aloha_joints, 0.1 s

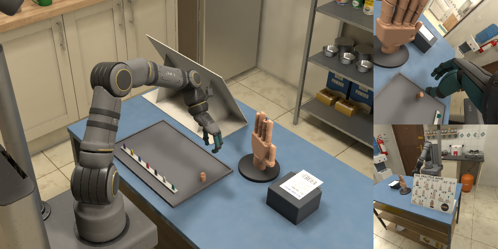R joints -42 35 -32 93 -19 71 116, 484 28 134, 0 0 -100, -9 -100 0, 28, tips 12 19 104, 20 59 105, 5 60 105. Torso joints 574. Base. Camera -349 -849 1111, 52 62 -59, 77 -64 0
[-0.739, 0.603, -0.559, 1.615, -0.324, 1.232, 2.033, 0.34, 0.012, 0.019, 0.104, 0.020, 0.059, 0.105, 0.005, 0.060, 0.105, 0.574, 0.000, 0.000, 0.000]

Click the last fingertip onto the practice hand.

[-0.732, 0.694, -0.547, 1.608, -0.213, 1.273, 2.198, 0.35, 0.012, 0.018, 0.104, 0.020, 0.059, 0.105, 0.005, 0.060, 0.104, 0.575, 0.000, 0.000, 0.000]
